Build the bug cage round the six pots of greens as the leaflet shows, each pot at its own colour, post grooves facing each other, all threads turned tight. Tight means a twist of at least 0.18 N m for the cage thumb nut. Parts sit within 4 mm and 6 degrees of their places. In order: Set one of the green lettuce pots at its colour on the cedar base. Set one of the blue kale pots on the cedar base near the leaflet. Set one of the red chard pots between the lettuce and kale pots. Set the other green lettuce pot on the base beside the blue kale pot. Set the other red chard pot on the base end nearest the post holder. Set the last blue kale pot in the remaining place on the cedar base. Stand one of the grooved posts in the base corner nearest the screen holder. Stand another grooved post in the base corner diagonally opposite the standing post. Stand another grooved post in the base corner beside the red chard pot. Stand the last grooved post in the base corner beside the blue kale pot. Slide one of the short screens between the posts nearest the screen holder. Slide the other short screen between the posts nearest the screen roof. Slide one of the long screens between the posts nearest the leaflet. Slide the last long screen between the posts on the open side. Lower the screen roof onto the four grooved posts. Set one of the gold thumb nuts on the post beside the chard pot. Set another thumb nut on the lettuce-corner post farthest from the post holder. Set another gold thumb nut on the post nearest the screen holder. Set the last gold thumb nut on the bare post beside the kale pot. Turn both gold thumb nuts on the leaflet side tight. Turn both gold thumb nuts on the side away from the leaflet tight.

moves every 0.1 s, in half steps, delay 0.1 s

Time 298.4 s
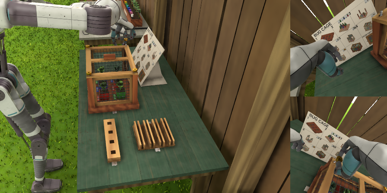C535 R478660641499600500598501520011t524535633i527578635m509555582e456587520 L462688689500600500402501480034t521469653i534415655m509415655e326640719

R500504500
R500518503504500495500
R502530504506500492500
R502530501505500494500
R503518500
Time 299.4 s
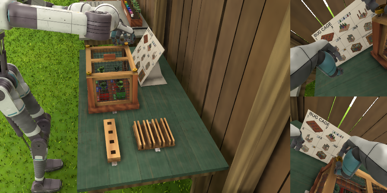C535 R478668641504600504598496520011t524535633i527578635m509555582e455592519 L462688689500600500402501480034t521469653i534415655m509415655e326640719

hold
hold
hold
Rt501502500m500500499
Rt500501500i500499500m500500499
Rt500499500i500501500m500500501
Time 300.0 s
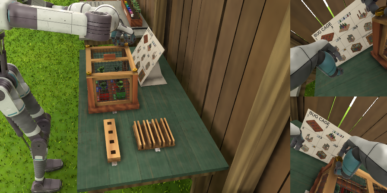C535 R478669641504600504598496520011t524535633i527578635m509555581e455593519 L462688689500600500402501480034t521469653i534415655m509415655e326640719

Rm500500501
Ri500501499
Rt500499500
Rt500496500i500503500
Rt500494500i499507500m500499503
Rt500496500i499506500m500499507
Rt500499500i499503500m500500507
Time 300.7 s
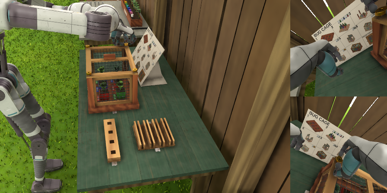C535 R478668641504600504598496520020t524529633i526584635m509554584e455593519 L462688689500600500402500480034t521469653i534415655m509415655e326640719

Rt500502500m500500507
hold
Rm500500503
hold
hold
R500476500e502480501
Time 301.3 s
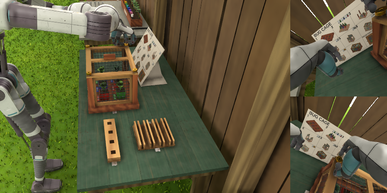C535 R478668641504600504598496520019t524531633i525586635m509554593e455593519 L462688689500600500402500480034t521469653i534415655m509415655e326640719

R500454500e504466498
R500442500
R498456499
R500470500
hold
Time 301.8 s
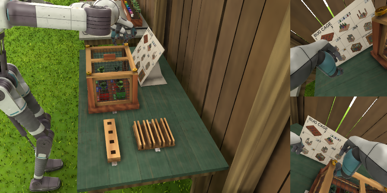C535 R478657641504600504598495520019t524531633i525586635m509554593e456587518 L462688689500600500402500480034t521469653i534415655m509415655e326640719

hold
hold
B499500500
B491500500
B476501500
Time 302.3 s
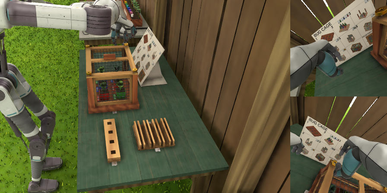C535 R478657641504600504598496520019t524531633i525586635m509554593e456586518 L462688689500600500402500480034t521469653i534415655m509415655e326640719

B461501501
B451501501
B448501501
B452501501
B463501501
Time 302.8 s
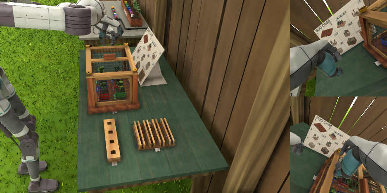C535 R454656638504600504598495520019t524531633i525586635m509554593e436586515 L438687685501600500402501480034t521469653i534415655m509415655e306640715

B479501500
hold
hold
hold
hold
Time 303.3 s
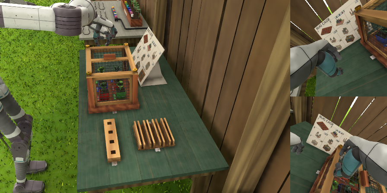C535 R448657637504600504598496520019t524531633i525586635m509554593e425586513 L431688684500600500402500480034t521469653i534415655m509415655e295640714

hold
hold
hold
hold
hold
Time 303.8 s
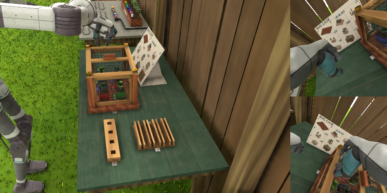C535 R447657636504600504598495520019t524531633i525586635m509554593e426586513 L431688684501600500402501480034t521469653i534415655m509415655e295640714

hold
Lt500501500i499498500
Lt500509502i498488502m499508496
Lt500523502i495474502m498523475
Lt500536500i492468500m498527456
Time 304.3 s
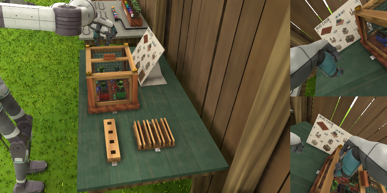C535 R447657636504600504598495520019t524531633i525586635m509554593e426586513 L431688684501600500402501480041t521475654i533407657m509420652e295640714

Lt501531498i493469496m500519450
Lt500522496i492481495m501506469
Li495491497m501503487
Lm501501493
hold
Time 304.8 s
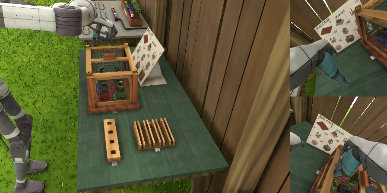C535 R448657636504600504598496520019t524531633i525586635m509554593e426586513 L431688684500600500402501480084t521513652i522370653m508445597e295640714

hold
Le501490506
Le504470518
L500500500e507454525
Le508450526
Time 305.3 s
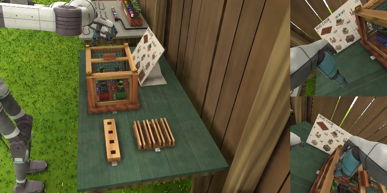C535 R448657636504600504598496520019t524531633i525586635m509554593e426586513 L431688684500600501402500480085t521513652i521370653m509446593e296637715

Le509450524
Le509452522
Le509454519
Le510456517
Le509460514
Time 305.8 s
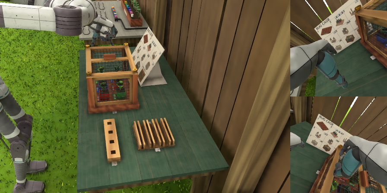C535 R448657637504600504598495520019t524531633i525586635m509554593e426586513 L431688684501600501402501480085t521513652i521370653m509446593e298624721

L501500498e511462513
Le511462513
Le510464510
Le510466510
Le510464510
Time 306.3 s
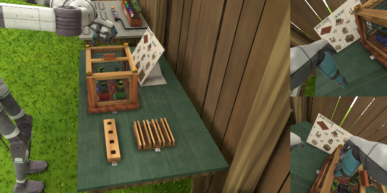C535 R448657636504600504598496520019t524531633i525586635m509554593e426587513 L431688684500600500402501480085t521513652i521370653m509446593e301614725

Le510468507
R500500500 Le510468507
Le511468505
Le511472505
Le511470505
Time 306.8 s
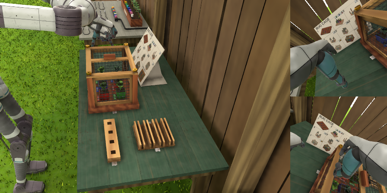C535 R447657636504600503598496520019t524531633i525586635m509554593e426586513 L431688684500600500402500480085t521513652i521370653m509446593e304605727

Le512470504
Le510474503
hold
hold
hold
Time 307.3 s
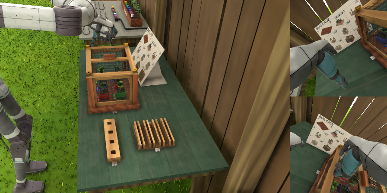C535 R448657636504600504598496520019t524531633i525586635m509554593e426586513 L431688684501600500402501480085t521513652i521370653m509446593e306598728

hold
R515496476500488500500t500497500i500503500 L516484485500488500500t500492502i500502501
R531494448500474500500t500496500i500504500 L535468466500474500500t500489502i500506502
R547492423500462500500e496482393 L551452448500462500500t500487501i500508502e574510480
R556492410500456500500e492476380 L561444438502454501500t500488500i500510501
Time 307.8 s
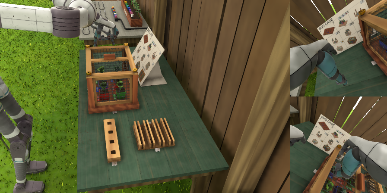C535 R451656630504600503594496533023t524528633i525589635m509554593e426586506 L435684680501600500406500467075t521505654i521374654m509446593e311599727

R559488407503452500500e484476377 L566438434502452501500t500490499i500510500
R556490407502452501500e479480383 L565440436502450501500t500491500i500510500
R555488409500452500500e475480395 L563440437502450501500t500492499i500510500
R556492410500452500500e475480409 L565442439502450501500t501491493i500510498
R554498413500454500500e478474429 L562452439502452501500t502488485i500511493
